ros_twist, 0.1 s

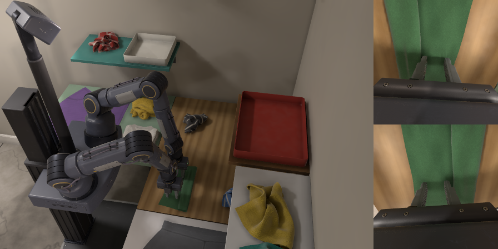R 430 -12 765, 6 0 -100, 100 -5 6, 35. L 437 112 765, 6 0 -100, -100 6 -6, 35. Base. Camera 681 -927 2154, -13 70 -70, 99 16 -2

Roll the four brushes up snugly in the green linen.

right_twist: {linear: {x: 0.009, y: -0.001, z: 0.000}, angular: {x: -0.04, y: 0.03, z: 0.00}}
right_gripper: {position: 0.039}
left_twist: {linear: {x: 0.011, y: -0.005, z: 0.000}, angular: {x: -0.04, y: 0.03, z: 0.00}}
left_gripper: {position: 0.039}
cmd_vel: {linear: {x: 0.000, y: 0.000}, angular: {z: 0.00}}
